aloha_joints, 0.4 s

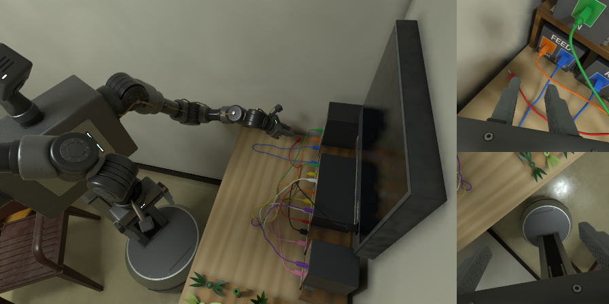R joints 147 -12 -131 96 -28 50 -155, 455 40 467, 0 0 -100, 1 -100 0, 110. L joints -9 33 31 96 -13 -58 -131, 428 726 130, 47 60 -64, 78 -62 0, 32. Torso joints 855. Base. Camera 835 32 1084, -47 37 -80, 74 66 -13
[-0.159, 0.571, 0.545, 1.670, -0.233, -1.017, -2.293, 0.29, 2.558, -0.206, -2.286, 1.670, -0.493, 0.870, -2.706, 1.00, 0.855, 0.000, 0.000, 0.000]

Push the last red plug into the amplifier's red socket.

[-0.101, 0.613, 0.237, 1.513, 0.266, -1.067, -2.314, 0.29, 2.556, -0.206, -2.287, 1.670, -0.493, 0.868, -2.706, 1.00, 0.856, 0.000, 0.000, 0.000]
